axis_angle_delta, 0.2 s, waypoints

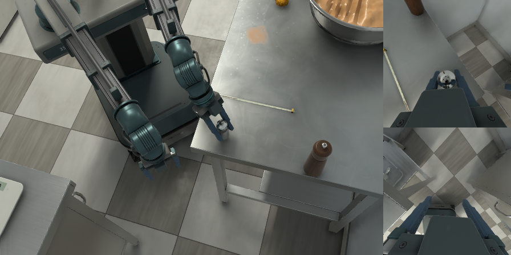R 701 -99 6, 0 0 -100, -6 -100 0, 80. L 696 119 38, 47 15 -87, 30 -95 0, 37. Camera 1142 -79 1093, -43 10 -90, 46 88 -12

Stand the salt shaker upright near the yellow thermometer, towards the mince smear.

right position: 0.0 0.0 0.0
left position: 0.0 0.0 0.6; rotation: 0.35 -0.94 0.00 2.9; gripper: 2.8
